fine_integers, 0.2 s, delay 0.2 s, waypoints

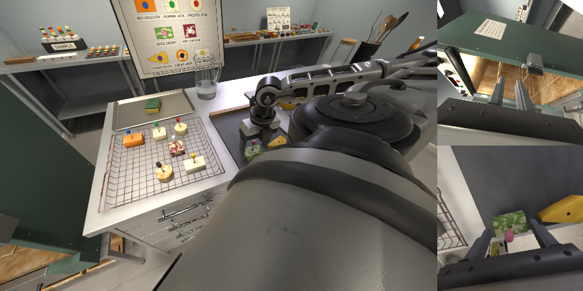R 191 -412 57, 0 0 -100, -54 -84 0, 80. L 398 215 140, 100 0 0, 0 0 -100, 22. Base. Head -54 48. Camera 87 -63 444, 40 -54 -74, -80 -59 0
19077,-41197,5745,-30124,8914,-26,7950,39778,21512,14021,-12087,12106,-12145,2206,0,0,0,-9341,8329

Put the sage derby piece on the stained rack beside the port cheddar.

19058,-41155,3395,-30127,8899,-68,6550,39866,21412,13985,-12094,12104,-12124,2206,-6,1,1,-9338,8327
